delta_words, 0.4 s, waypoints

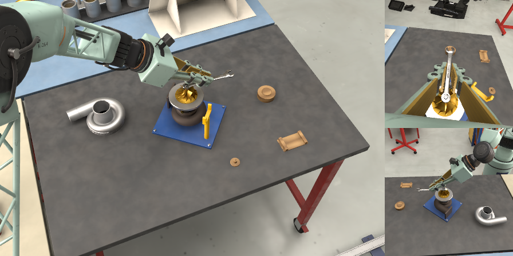R 20 932 837, 70 66 27, 34 3 -94, 12. Base. Camera 1123, -1 82 57, 100 2 0

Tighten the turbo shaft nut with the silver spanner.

R right 3 near 11 cw 11 close 12 B500500500
